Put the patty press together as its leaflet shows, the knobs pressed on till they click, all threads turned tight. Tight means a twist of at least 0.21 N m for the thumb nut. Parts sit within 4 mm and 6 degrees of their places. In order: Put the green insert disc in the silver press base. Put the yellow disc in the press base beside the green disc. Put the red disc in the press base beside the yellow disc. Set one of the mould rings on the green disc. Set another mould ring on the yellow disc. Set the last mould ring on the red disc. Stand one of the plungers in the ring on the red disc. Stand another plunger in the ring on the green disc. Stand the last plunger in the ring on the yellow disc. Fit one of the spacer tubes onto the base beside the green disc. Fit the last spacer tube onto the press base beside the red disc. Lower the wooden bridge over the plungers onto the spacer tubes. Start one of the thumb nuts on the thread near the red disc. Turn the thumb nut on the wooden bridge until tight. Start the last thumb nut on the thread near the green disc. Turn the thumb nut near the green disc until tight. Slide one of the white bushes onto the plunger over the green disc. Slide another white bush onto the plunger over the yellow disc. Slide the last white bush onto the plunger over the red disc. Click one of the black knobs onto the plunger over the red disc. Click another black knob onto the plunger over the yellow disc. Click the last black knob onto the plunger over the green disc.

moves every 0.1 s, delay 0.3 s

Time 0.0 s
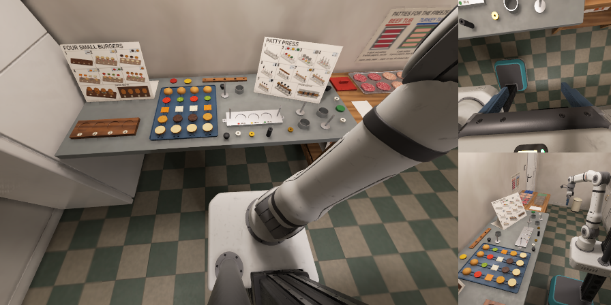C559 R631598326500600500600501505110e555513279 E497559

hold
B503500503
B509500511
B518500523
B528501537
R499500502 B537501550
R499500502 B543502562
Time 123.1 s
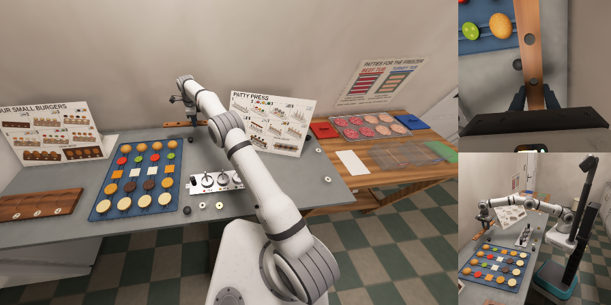C552 R456645416500600500492500600035e501581336 E515552

R528487441499499500500
R529489439
R529490440
R530491441499499499500
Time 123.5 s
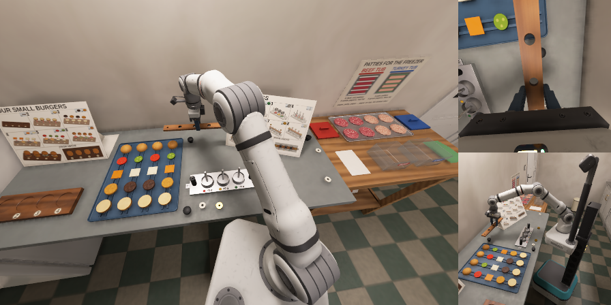C552 R465637397500600501492499600035e508552322 E515552

R532493442
R534495443499498500500
R537498444
R539500445
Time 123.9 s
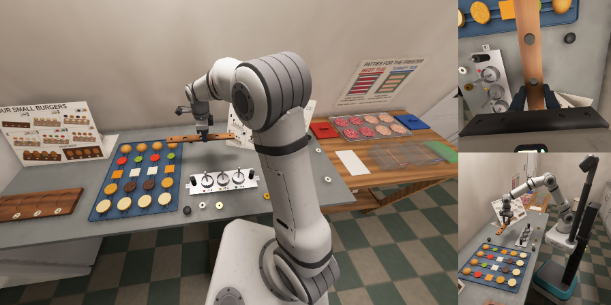C552 R477633373500600501491499600035e518532304 E515552

R539503448499499499500
R537505451
R527510464
R514516481
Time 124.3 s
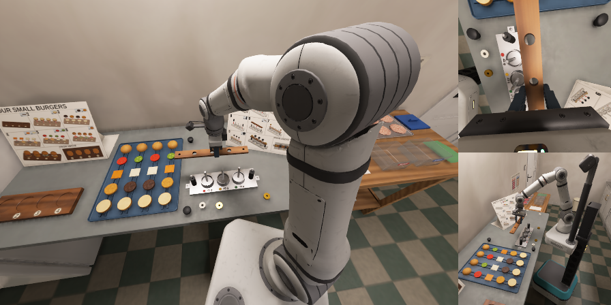C552 R491632350499600501489499599035e529521286 E515552

R504516496
hold
hold
hold
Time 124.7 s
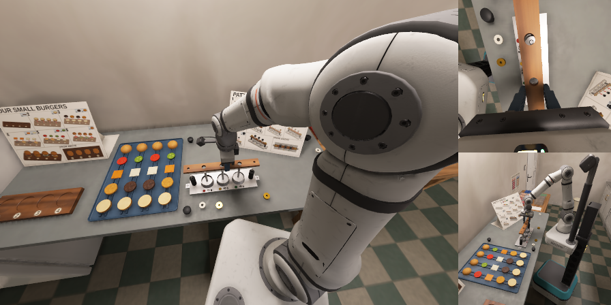C552 R501638338500600500488500599035e535517277 E515552

hold
hold
R500501500500499500500
R500506500
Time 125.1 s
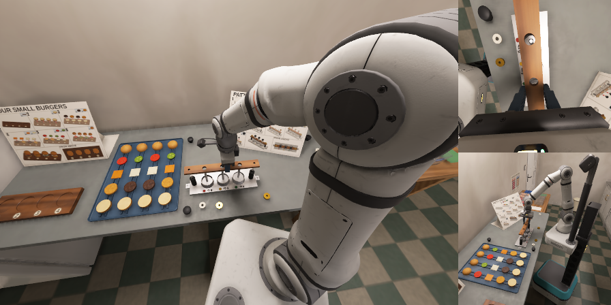C552 R501638338500600500488500599035e534517277 E515552

R500512500
R500514501
R500514500
R500515500
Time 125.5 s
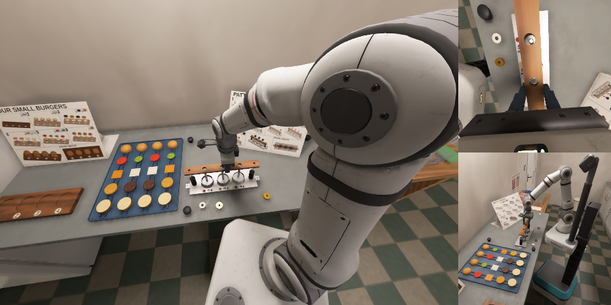C552 R501640338500600500487500599035e534518278 E515552

R500516500
R500514500
R500511500
hold
